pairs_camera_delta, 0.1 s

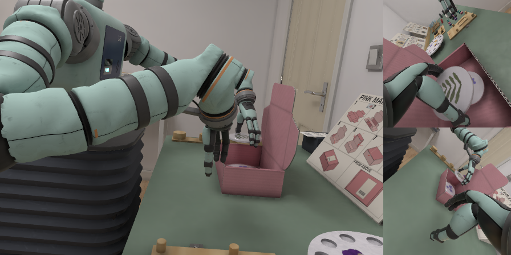R 44 69 560, -5 96 28, 35 -24 90, 59, tips 12 3 105, 18 75 106, 4 76 106. L 161 36 864, -7 98 19, -26 -20 94, 81, tips 14 15 101, 18 -93 101, 3 -89 105. Base. Camera 1117, 8 -97 -21

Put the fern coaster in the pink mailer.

R: position x=+0 y=+0 z=+0 grip=+1 thumb thumb_x=+0 thumb_y=+0 thumb_z=+0 index index_x=+0 index_y=+0 index_z=+0 middle middle_x=+0 middle_y=+0 middle_z=+0 | L: position x=-1 y=+10 z=-37 rotation rx=-0.3 ry=+0.2 rz=-0.1 grip=-2 thumb thumb_x=-2 thumb_y=-10 thumb_z=+3 index index_x=-1 index_y=+12 index_z=+4 middle middle_x=+1 middle_y=+14 middle_z=+1 | base forward=+0 left=+0 turn_left=+0.0
